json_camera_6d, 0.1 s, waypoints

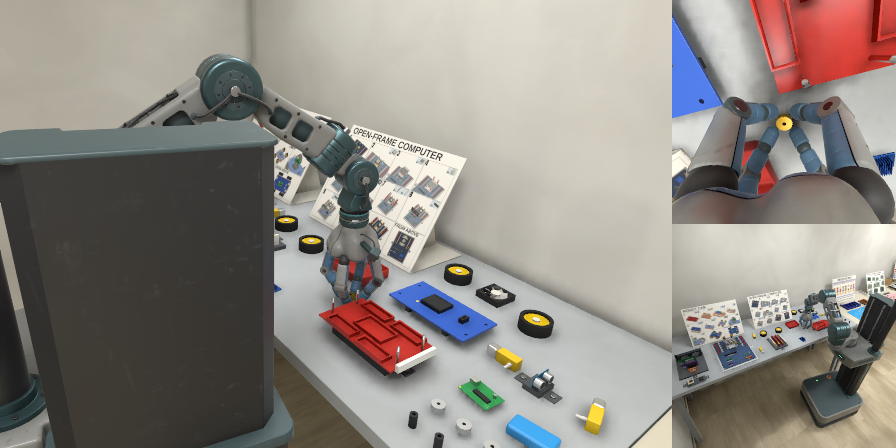R 32 145 1055, -2 92 39, -92 -17 36, 29, tips 0 -24 157, 24 0 157, 0 24 157, -24 0 157. Base. Camera 558, 5 -92 -39
{"arm": {"position": [0.032, 0.145, 1.055], "rotation": [-0.395, 0.351, -0.849, -0.918, -0.173, 0.356], "gripper": 0.029, "thumb": [0.000, -0.024, 0.157], "index": [0.024, 0.000, 0.157], "middle": [0.000, 0.024, 0.157], "ring": [-0.024, 0.000, 0.157]}, "base": [0.000, 0.000, 0.000]}

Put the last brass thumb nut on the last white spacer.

{"arm": {"position": [0.032, 0.144, 1.054], "rotation": [-0.395, 0.356, -0.847, -0.918, -0.180, 0.353], "gripper": 0.024, "thumb": [0.000, -0.019, 0.157], "index": [0.020, 0.000, 0.157], "middle": [0.000, 0.019, 0.157], "ring": [-0.019, 0.000, 0.157]}, "base": [0.000, 0.000, 0.000]}
